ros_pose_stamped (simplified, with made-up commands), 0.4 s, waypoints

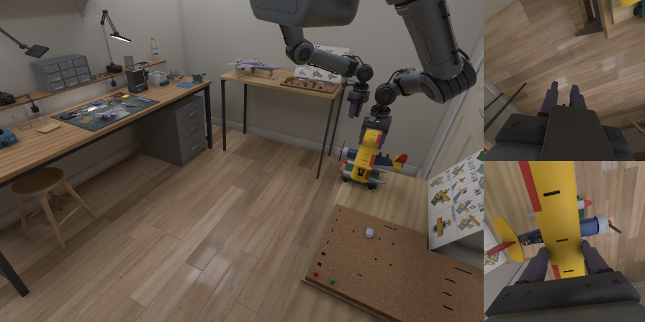R 380 -58 993, 0 0 -100, -60 80 0, 65. L 533 199 990, 0 0 -100, -100 -5 0, 26. Base. Camera -507 -730 1534, 35 76 -55, 91 -41 1
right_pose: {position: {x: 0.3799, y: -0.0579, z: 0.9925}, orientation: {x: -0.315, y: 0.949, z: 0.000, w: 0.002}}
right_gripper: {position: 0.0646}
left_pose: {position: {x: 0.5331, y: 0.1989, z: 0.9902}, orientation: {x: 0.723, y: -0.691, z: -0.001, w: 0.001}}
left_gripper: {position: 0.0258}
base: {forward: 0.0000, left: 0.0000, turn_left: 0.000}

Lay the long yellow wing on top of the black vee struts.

right_pose: {position: {x: 0.3797, y: -0.0578, z: 0.9875}, orientation: {x: -0.315, y: 0.949, z: 0.000, w: 0.002}}
right_gripper: {position: 0.0546}
base: {forward: -0.0001, left: -0.0001, turn_left: 0.000}
